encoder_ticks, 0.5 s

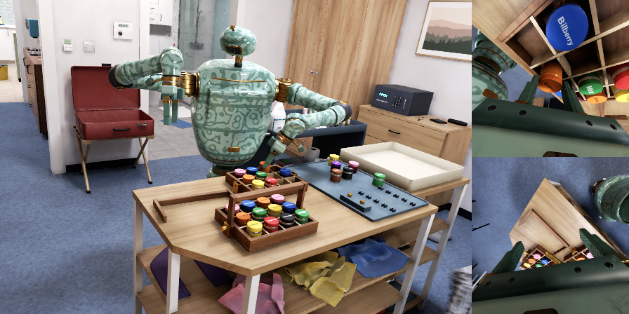R joints 112 65 -79 110 140 -126 18, 471 -331 273, 20 1 -98, -93 31 -19, 110. L joints 91 42 -94 114 122 -78 154, 395 81 78, -20 -39 -90, 90 -44 -1, 45. Torso joints 297. Base. Camera 1723 -439 617, -90 26 -35, 24 97 10
3323,2791,1146,3301,3637,617,2250,110,3082,2523,983,3347,3439,1159,3804,45,297,0,0,2048

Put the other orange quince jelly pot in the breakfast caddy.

3323,2791,1146,3301,3637,617,2251,110,3060,2521,976,3340,3412,1175,3793,60,297,0,0,2048
